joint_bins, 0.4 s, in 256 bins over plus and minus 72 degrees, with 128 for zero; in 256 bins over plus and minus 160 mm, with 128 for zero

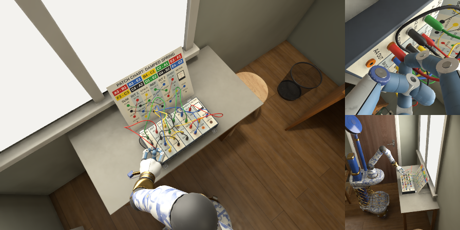R joints 5 34 25 130 -105 58 153, 525 -42 82, 56 -56 -61, 43 -43 79, 16, tips 0 28 102, 6 8 143, -6 8 143. Torso joints 460. Base. Camera 332 14 995, 30 -22 -93, -58 -82 1

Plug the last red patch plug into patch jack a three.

128 127 128 129 128 128 129 60 128 128 128 153 145 137 102 145 138 128 128 128 128
